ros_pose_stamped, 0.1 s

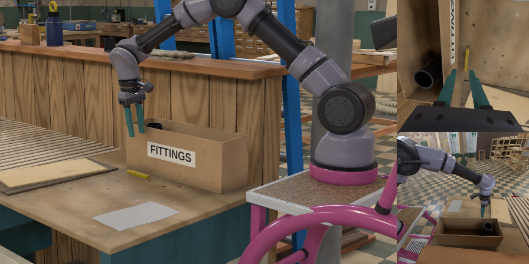R 868 81 152, -1 -13 -99, 1 99 -13, 30. Camera -566 1302 574, 67 -71 -22, -72 -69 0
pose: {position: {x: 0.8679, y: 0.0806, z: 0.1524}, orientation: {x: -0.007, y: -0.998, z: 0.067, w: 0.004}}
gripper: {position: 0.0304}

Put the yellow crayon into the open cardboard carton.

pose: {position: {x: 0.8680, y: 0.0795, z: 0.0919}, orientation: {x: -0.012, y: -0.997, z: 0.071, w: 0.001}}
